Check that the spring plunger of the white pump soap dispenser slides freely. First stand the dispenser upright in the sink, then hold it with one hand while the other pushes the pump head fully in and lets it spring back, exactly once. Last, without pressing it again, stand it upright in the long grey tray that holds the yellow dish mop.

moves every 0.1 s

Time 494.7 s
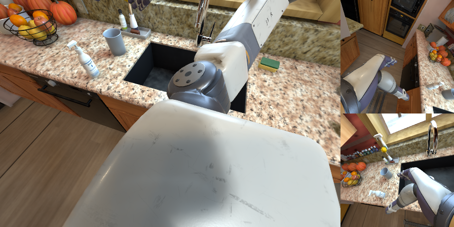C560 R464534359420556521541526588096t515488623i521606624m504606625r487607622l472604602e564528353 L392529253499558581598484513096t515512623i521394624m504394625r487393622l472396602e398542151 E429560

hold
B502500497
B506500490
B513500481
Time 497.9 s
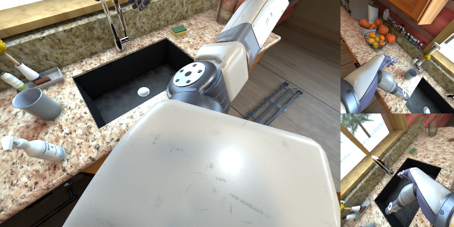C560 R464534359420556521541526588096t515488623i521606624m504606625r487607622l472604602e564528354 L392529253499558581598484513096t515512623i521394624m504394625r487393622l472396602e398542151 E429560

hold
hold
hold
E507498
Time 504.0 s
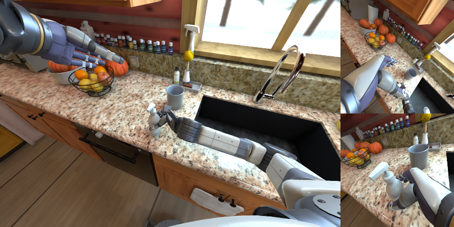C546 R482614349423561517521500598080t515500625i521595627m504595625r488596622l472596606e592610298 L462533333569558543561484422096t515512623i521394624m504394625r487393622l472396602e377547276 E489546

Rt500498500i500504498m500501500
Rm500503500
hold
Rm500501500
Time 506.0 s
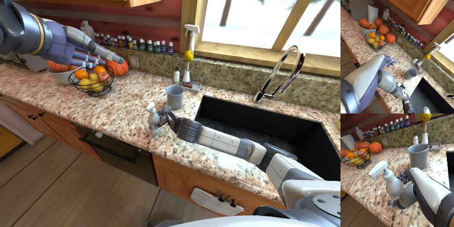C546 R482614349423561517521500598068t515505624i521588625m504587625r488588622l473578609e592610298 L462533333569558543561484423096t515512623i521394624m504394625r487393622l472396602e377547276 E489546

Rt500505500i500495500m500495500r500495500l500495500
Rt500505500i500495500m500495500r500495500l500494500
Rt500505500i500495500m500495500r500495500l500495500
Rt500505500i500501500m500495500r500495500l500495500
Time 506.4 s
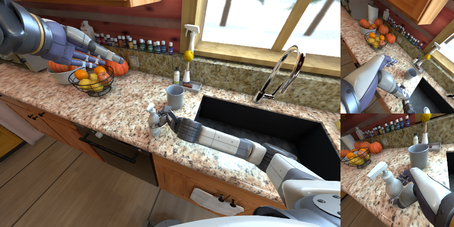C546 R482614349423561517521500598056t515511624i521582625m504581625r488582622l472571609e592610298 L462533333569558543561484423096t515512623i521394624m504394625r487393622l472396602e377547276 E489546

Rt500505500m500495500r500495500l500495500
Rt500505500m499500500r500495500l500495500
Rt500506500i500495500m500498500l500509500
Rt501515498i500490499m500496499
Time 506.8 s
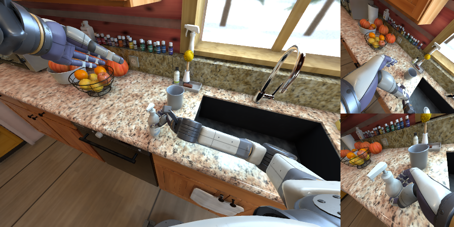C546 R482614349422561517521500598053t515514625i521583625m504580626r488576622l472568609e592610298 L462533333569558543561484423096t515512623i521394624m504394625r487393622l472396602e377547276 E489546

Rt501522496i500486499m501492498
Rt501522496
R500497500t501523496i500486499m500489498r500497500l500498500
R501488500
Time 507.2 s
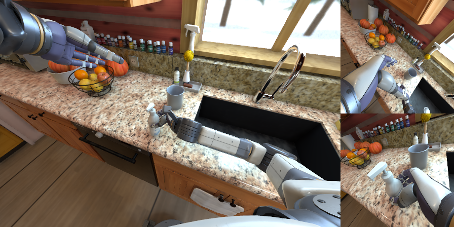C546 R482614349423561517521500598050t515516624i521581626m504580625r488575622l472577609e592610298 L462533333569558543561484423096t515512623i521394624m504394625r487393622l472396602e377547276 E489546

R503479501i499486498e502490508
R508473501t502524495m501490498r500497499e506486509
R514473501e511484507
R518479501e516486502
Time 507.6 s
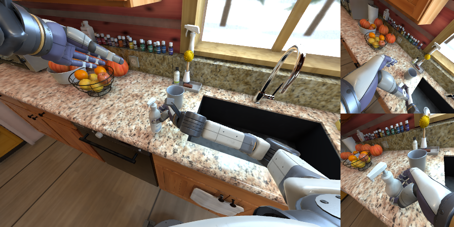C546 R485605349423561517521500598049t515515624i520580626m504579626r488573621l472575609e594605301 L462533333569558543561484423096t515512623i521394624m504394625r487393622l472396602e377547275 E489546

R517486501e517488499
R511493501
hold
hold
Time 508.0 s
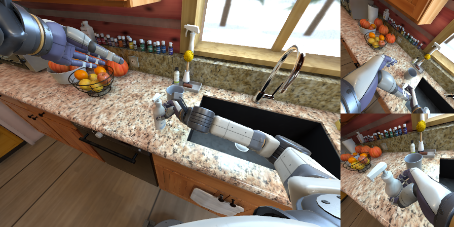C546 R489602349423561517521500598049t515515624i520580626m504579626r488573621l472575609e598602301 L462533333569558543561484423096t515512623i521394624m504394625r487393622l472396602e377547276 E489546

hold
hold
R513499501500498500500 L510508501502503503500
R527499503500496500500 L521516502504507505500
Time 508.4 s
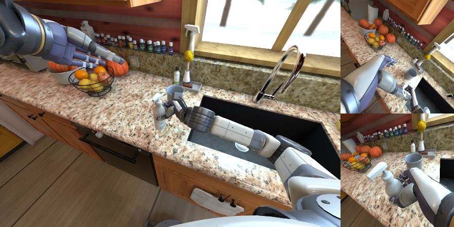C546 R491602349422561516520500598049t515515624i520580626m504579626r488573621l472575609e600601300 L463534333569558542560485422096t515512623i521394624m504394625r487393622l472396602e378547276 E489546

R544499505500494500500 L531524503506511508500
R553499505500492501500 L536527504507513510500
R558498506500490501500e558447464 L537528503508514511500
R558499506500489500500 L534526503508514511500
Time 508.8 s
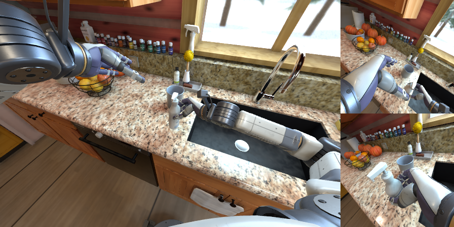C546 R509602351421561507510500600049t515515624i520580626m504579626r488573621l472575609e620587288 L476545334568564536547500412096t515512623i521394624m504394625r487393622l472396602e382552282 E489546

R553500505500489500500 L528523502508513511500
R548503505500489500500 L524521502507512510500
R544506505500490500500 L522518502507511508500e510504508
R540510505500491501500 L520516503506510507500
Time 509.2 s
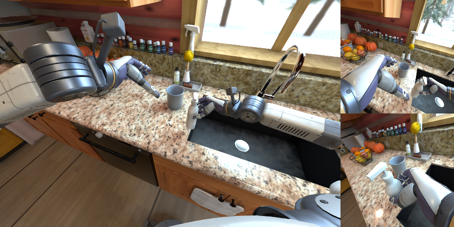C546 R530603353421561495495501600049t515515624i520580626m504579626r488573621l472575609e632568277 L487553335564569532530515406096t515512623i521394624m504394625r487393622l472396602e386555286 E489546

R536514504500492501500 L519515502505509507500
R533520504500492500500 L520516502505510508500
R532530504500490500500e501510493 L522517502507511509500
R529539503500489500500e498522496 L524519503508512510500
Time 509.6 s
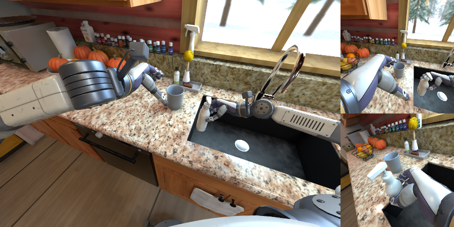C546 R544611355422561486483501599049t515515624i520580626m504579626r488573621l472575609e634565273 L495560336561574529514525404096t515512623i521394624m504394625r487393622l472396602e390557290 E489546

R523548502500489501500 L526520503508513510500
R516552502501490500500 L527521503508514511500
R509557501501492500500 L528521502508515511500
R503558500501495500500 L527521503508514511500
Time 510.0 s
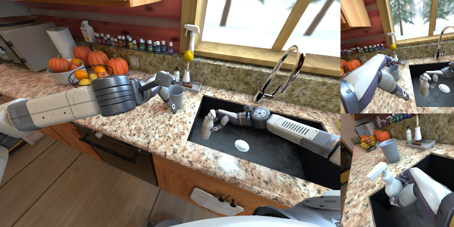C546 R551632355424561476470500595049t515515624i520580626m504579626r488573621l472575609e630580273 L505569337554580526491537407096t515512623i521394624m504394625r487393622l472396602e396560294 E489546

R500558499500497500500 L527522502508514511500e515499510
R500555499 L527522502508514511500
R500551499 L528522502508514511500
R500545499e484527503 L528523503508514511500
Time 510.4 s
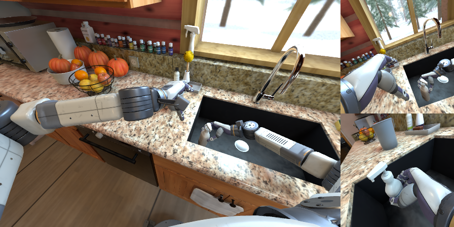C546 R552655355425560474467500595049t515515624i520580626m504579626r488573621l472575609e623596274 L516579338546585526467543416096t515512623i521394624m504394625r487393622l472396602e403560298 E489546

R500537500e486522503 L527523503509514511500
R500530501t503524495r500499500e487518503 L527525504509514511500
R500523500e489515502 L527527505508514511500
R500518500e491511502 L527529506508515511500
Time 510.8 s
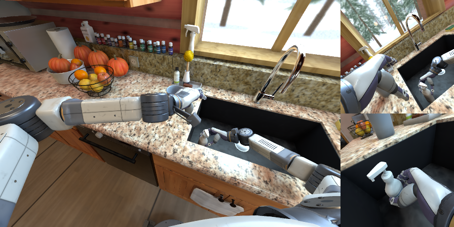C546 R551668355425560474467500595049t515515624i520580626m504579626r487573621l472575609e617603275 L527588340538588528445545430096t515512623i521394624m504394625r487393622l472396602e412560302 E489546

R501512500 L527531507508515511500
R500507500 L526534508508514511500
R500503500 L526539510508514511500e531499509
L526542512508512510500
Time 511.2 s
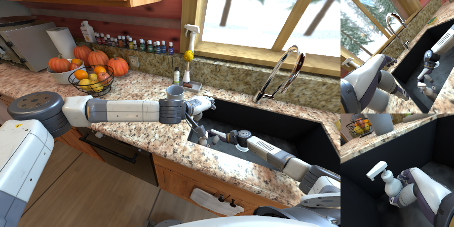C546 R551671355425561474468500595049t516515624i521580626m504579626r487573621l472575609e615605276 L538602343529591531425542448096t515512623i521394624m504394625r487393622l472396602e423559306 E489546

L523543514505508506500
R501501500 L519540514502503502500
Rt500524495 L514537513
L511530511
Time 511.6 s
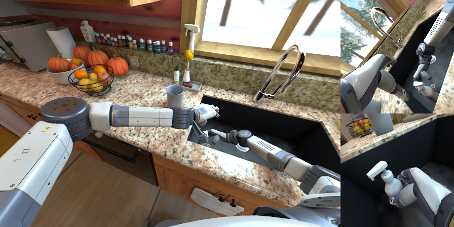C546 R551671355425561474468500595049t517515624i521580626m504579626r487573621l472575609e616605275 L546618349527591533420540456096t515512623i521394624m504394625r487393622l472396602e433566307 E489546

L508524509500500500500e510528495
L506518507e506526494
L503510504
hold
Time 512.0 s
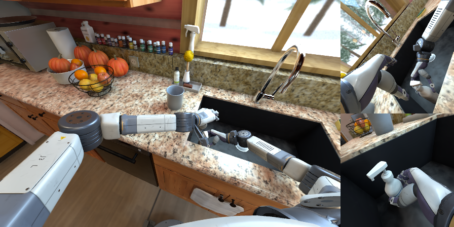C546 R552671355425561474468500595049t516515624i521580626m504579626r487573621l472575609e615605276 L548626352526591533420539456096t515512623i521394624m504394625r487393622l472396602e437576306 E489546

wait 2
R500500500t499522496i500488499m500491498
Rt499510499i500495500m500496499
Rt500499500i500501500m500501500r500501500
Rt500497500i500502500m500503500r500503500l500503500
